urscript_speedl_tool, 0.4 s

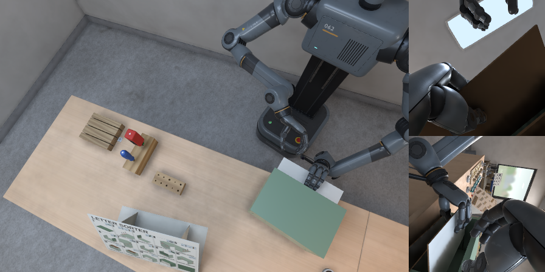R 259 902 259, -22 52 -82, 95 -9 -31, 36, tips 17 21 124, 26 73 125, 6 73 124, -15 73 121. L 333 984 128, -59 -10 -80, 4 99 -15, 0, tips 17 -41 123, 24 -54 124, 6 -52 124, -13 -51 120. Base. Camera 1094, -9 94 34, 100 9 0

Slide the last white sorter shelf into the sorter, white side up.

speedl(in_tool([0.000, 0.000, 0.000, 0.00, 0.00, 0.00]), a=5) # right
rq_move(159) # right
set_thumb([0.000, 0.000, 0.000]) # right
set_index([0.000, 0.000, 0.000]) # right
set_middle([0.000, 0.000, 0.000]) # right
set_ring([0.000, 0.000, 0.000]) # right
speedl(in_tool([0.000, 0.001, 0.009, 0.00, 0.00, 0.00]), a=5) # left
rq_move(255) # left
set_thumb([-0.025, 0.111, 0.073]) # left
set_index([0.005, -0.065, 0.040]) # left
set_middle([0.000, -0.031, 0.020]) # left
set_ring([-0.002, -0.011, 0.007]) # left
set_base([0.000, 0.000, 0.000])
